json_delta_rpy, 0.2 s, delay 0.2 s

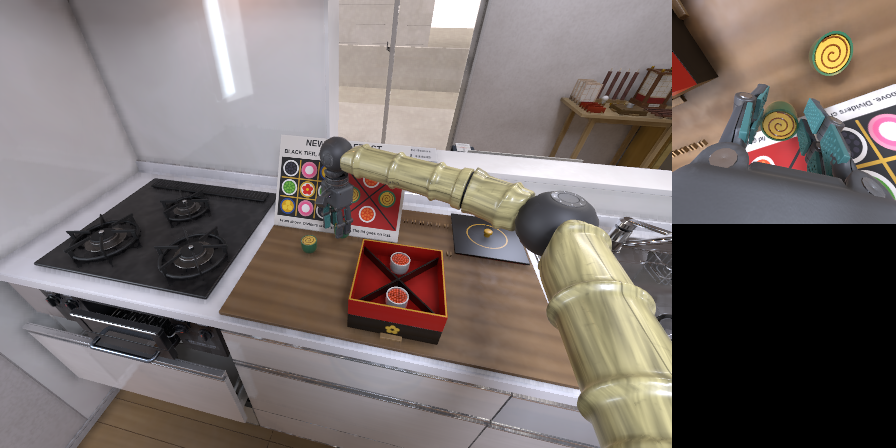R 840 97 92, 0 0 -100, 71 71 0, 49. Base. Camera 136 11 651, 78 10 -61, 13 -99 0

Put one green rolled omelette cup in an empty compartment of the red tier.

{"arm": {"position": {"x": -2.7, "y": -1.7, "z": 15.4}, "rotation": {"roll": 0.1, "pitch": -0.1, "yaw": -8.3}, "grip": 0.43}}
